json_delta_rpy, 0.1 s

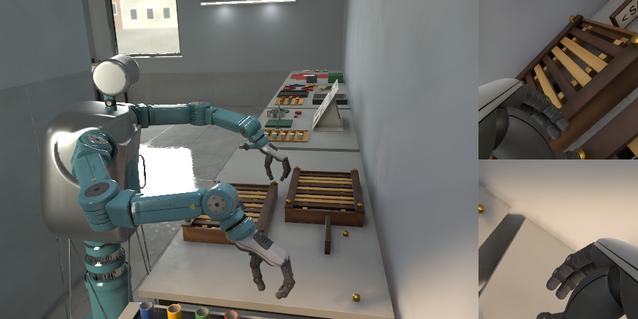R 557 -642 133, 0 1 -100, 87 -49 0, 28, tips 15 25 124, 24 68 125, 6 68 125. L 673 94 96, 0 1 -100, -97 26 0, 26, tips 16 -27 125, 23 -67 125, 7 -68 125. Base. Camera 468 -1385 686, 4 94 -33, 100 -5 -4

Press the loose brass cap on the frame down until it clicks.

{"right": {"grip": 0.30}, "left": {"position": {"x": -3.2, "y": 1.0, "z": -4.5}, "thumb": {"thumb_x": -0.8, "thumb_y": -0.9, "thumb_z": 0.4}}}
